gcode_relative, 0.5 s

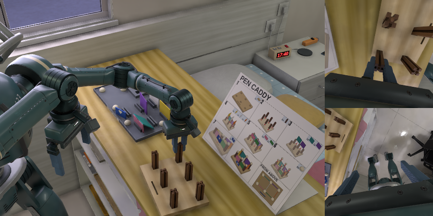R 351 -28 332, 0 0 -100, 0 -100 0, 110. L 506 346 81, 0 0 -100, -75 -66 0, 20. Base. Camera 799 -563 980, -29 74 -60, 93 37 1

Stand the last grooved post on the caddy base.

T2 G91 G1 X-1.5 Y-0.6 Z-18.8 A0.0 B0.0 C0.0 S0.0
